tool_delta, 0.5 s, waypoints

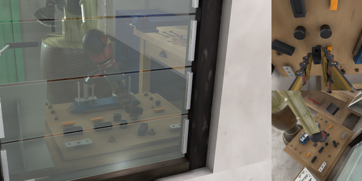R -14 513 1252, 43 89 17, -38 1 92, 20. Base. Camera 596, 1 34 94, 100 -2 0

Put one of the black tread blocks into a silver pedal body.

R498575432499569499480 B500500500
